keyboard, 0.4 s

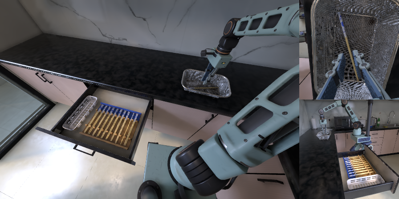R 352 440 470, -1 100 -1, -4 1 100, 22. Base. Camera 1350, 0 81 58, 100 0 0

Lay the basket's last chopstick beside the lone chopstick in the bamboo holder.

> f40 x12
